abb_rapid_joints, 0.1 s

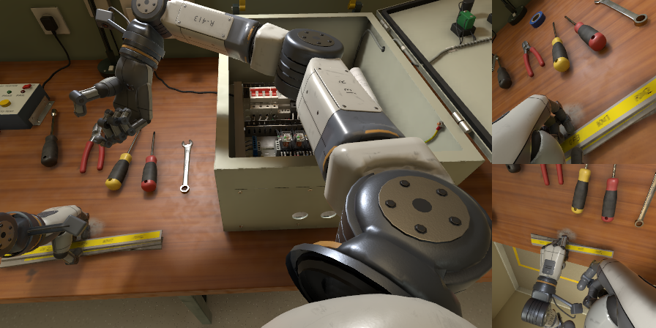R joints 81 46 -75 67 -47 89 -81, 477 -104 985, -24 97 -1, -1 -1 -100, 28, tips 16 17 107, 16 77 108, 6 44 74, -10 40 66, -21 39 60. L joints 41 16 -46 86 37 -79 5, 476 20 748, -15 12 -98, -76 62 19, 11, tips 17 -28 107, 18 -63 108, 6 -44 71, -10 -40 63, -21 -39 57. Torso joints 496. Camera 91 -55 1281, 42 -45 -79, -74 -68 0
T_ROB_R: MoveAbsJ [80.8,46.1,-74.7,67.5,-47.0,88.5,-81.3], vmax, fine, tool0;
T_ROB_R: g_MoveTo 28.5;
T_ROB_R: Set_thumb [16.5,16.8,106.6];
T_ROB_R: Set_index [16.0,77.1,107.6];
T_ROB_R: Set_middle [6.2,43.5,73.9];
T_ROB_R: Set_ring [-9.7,40.0,65.8];
T_ROB_R: Set_little [-21.4,39.3,59.8];
T_ROB_L: MoveAbsJ [40.9,15.6,-46.2,86.3,37.2,-78.9,5.2], vmax, fine, tool0;
T_ROB_L: g_MoveTo 10.7;
T_ROB_L: Set_thumb [17.5,-27.8,106.9];
T_ROB_L: Set_index [18.0,-63.5,108.2];
T_ROB_L: Set_middle [6.4,-43.5,71.3];
T_ROB_L: Set_ring [-9.8,-40.1,63.1];
T_ROB_L: Set_little [-21.1,-38.9,57.0];
Set_torso [496.4];

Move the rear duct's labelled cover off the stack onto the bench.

T_ROB_R: g_MoveTo 28.1;
T_ROB_R: Set_thumb [16.4,16.6,106.5];
T_ROB_R: Set_index [15.7,76.8,107.6];
T_ROB_R: Set_middle [6.3,43.7,74.0];
T_ROB_R: Set_ring [-9.8,40.0,65.7];
T_ROB_R: Set_little [-21.0,39.1,59.1];
T_ROB_L: MoveAbsJ [41.1,15.6,-46.1,86.7,37.3,-79.5,5.4], vmax, fine, tool0;
T_ROB_L: g_MoveTo 0.0;
T_ROB_L: Set_thumb [17.3,-32.3,104.8];
T_ROB_L: Set_index [19.0,-56.5,105.2];
T_ROB_L: Set_middle [6.4,-43.5,68.3];
T_ROB_L: Set_ring [-9.8,-40.1,60.1];
T_ROB_L: Set_little [-20.6,-39.6,54.8];
